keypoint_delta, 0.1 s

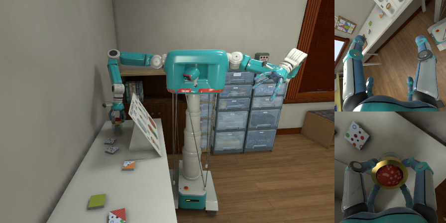R -350 466 1102, -12 99 -11, 19 13 97, 68, tips 0 -43 123, 41 0 123, 0 38 123, -40 0 123. L 472 204 845, -71 67 -21, -20 10 97, 126, tips 0 73 123, 73 0 123, 0 -73 123, -73 0 123. Base. Camera 562, -1 35 94, 100 2 0

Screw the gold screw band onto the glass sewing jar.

R493500494509505521504497492t500531490i457501481m501458480r544501480 L500500500499500500499500500
